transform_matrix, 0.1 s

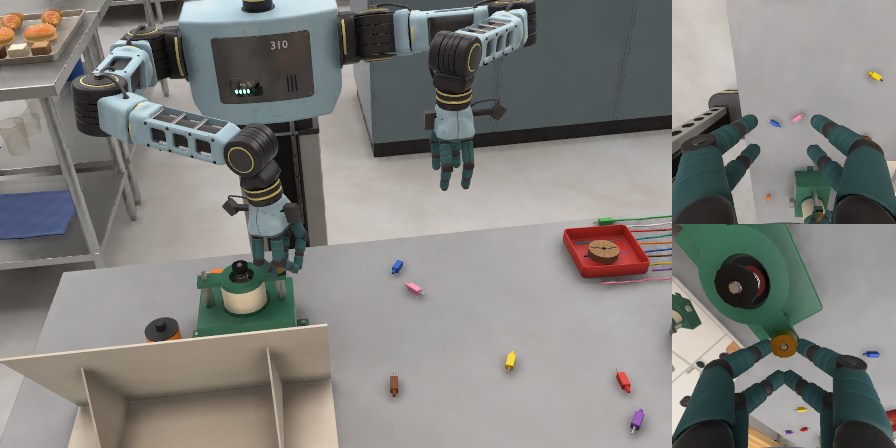R 529 21 150, 9 15 -98, -86 51 0, 20, tips 18 -18 131, 19 18 131, -19 5 127, -19 -5 127. L 414 327 235, 0 0 -100, 100 0 0, 54, tips 19 35 131, 19 -35 131, -19 -35 131, -19 34 131. Base. Camera 1477 75 885, -82 3 -57, 8 99 -6
right matrix: -0.500 -0.861 0.088 0.529 -0.848 0.508 0.151 0.021 -0.175 0.000 -0.985 0.150; gripper: 0.020; thumb: 0.018 -0.018 0.131; index: 0.019 0.018 0.131; middle: -0.019 0.005 0.127; ring: -0.019 -0.005 0.127
left matrix: 0.000 1.000 -0.002 0.414 1.000 0.000 -0.003 0.327 -0.003 -0.002 -1.000 0.235; gripper: 0.054; thumb: 0.019 0.035 0.131; index: 0.019 -0.035 0.131; middle: -0.019 -0.035 0.131; ring: -0.019 0.034 0.131
base: 0.000 0.000 0.000

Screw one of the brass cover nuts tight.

right matrix: -0.910 -0.382 0.160 0.535 -0.377 0.924 0.066 0.010 -0.173 0.000 -0.985 0.150; gripper: 0.005; thumb: 0.019 0.003 0.122; index: 0.019 -0.011 0.116; middle: -0.019 -0.012 0.117; ring: -0.019 0.011 0.117
left matrix: 0.000 1.000 -0.001 0.414 1.000 0.000 -0.001 0.326 -0.001 -0.001 -1.000 0.236; ring: -0.019 0.035 0.131
